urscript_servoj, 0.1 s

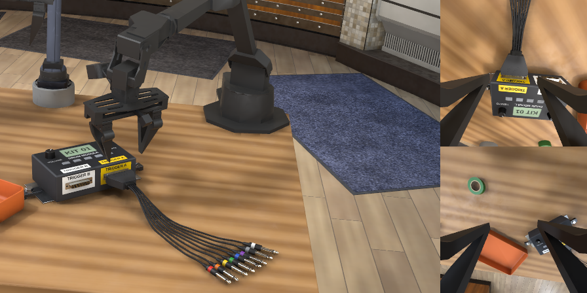R joints 61 34 36 0 113 60, 293 -42 1038, -3 -6 -100, -3 100 -6, 66. L joints 33 35 64 6 85 -114, 471 178 891, -11 -5 -99, 55 -84 -2, 66. Camera 1562 187 1398, -90 14 -41, 11 99 9
servoj([1.0722, 0.6021, 0.6312, 0.0017, 1.9797, 1.0394]) # right
rq_move(0) # right
servoj([0.5761, 0.6135, 1.1098, 0.1027, 1.4880, -1.9975]) # left
rq_move(0) # left

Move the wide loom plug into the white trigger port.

servoj([0.5801, 0.6168, 1.1269, 0.1027, 1.4679, -2.0234]) # left
